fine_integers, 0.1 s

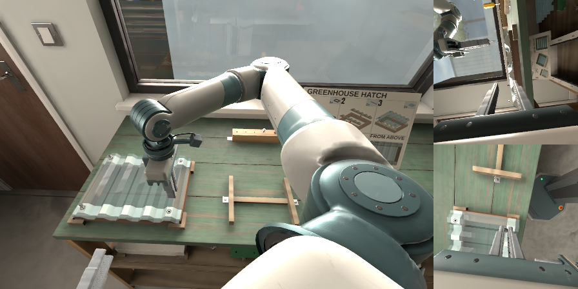R 436 -199 134, -1 0 -100, -67 74 1, 11. L 440 29 68, 68 -74 1, 0 -1 -100, 40. Base. Head -45 44. Camera 112 -58 643, 51 -51 -70, -71 -71 0
43612,-19873,13360,11337,-29230,-88,1099,44047,2933,6753,-6938,17830,-17943,4026,0,0,0,-7863,7679

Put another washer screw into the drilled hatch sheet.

43298,-17178,11479,11351,-29248,-197,0,44028,2960,6762,-6928,17835,-17941,4026,-8,3,1,-7864,7675
